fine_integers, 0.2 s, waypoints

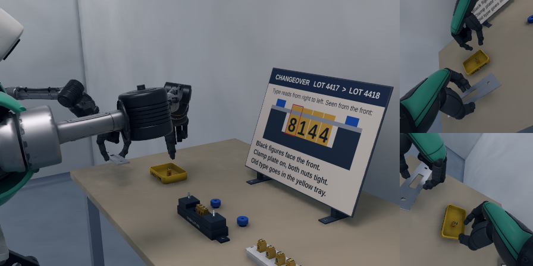R 561 145 92, 2 0 -100, 31 95 1, 12, tips 15 28 124, 15 66 126, 6 44 74, -10 40 66, -22 39 60. L 420 236 86, 0 -1 -100, -100 -1 0, 30, tips 15 -23 124, 23 -68 125, 7 -69 126, -10 -43 56, -22 -41 51. Base. Camera 11 -1055 511, 46 85 -27, 88 -48 -4
56112,14451,9151,4920,30857,74,1219,1456,2787,12431,1532,6646,12575,620,4368,7412,-1014,4022,6584,-2166,3892,5970,41951,23618,8556,22274,-22088,44,3042,1534,-2330,12414,2325,-6838,12507,669,-6905,12564,-1022,-4292,5615,-2187,-4134,5105,0,0,0

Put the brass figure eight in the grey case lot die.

55783,7510,10033,7296,30462,139,1266,1467,2770,12434,1445,6677,12569,631,4410,7346,-1026,4055,6496,-2122,3932,5948,41929,23490,8598,22285,-22096,18,1589,1839,-4737,11707,2159,-5363,12046,626,-6024,12299,-1057,-4244,5572,-2118,-4051,5168,-4,2,0
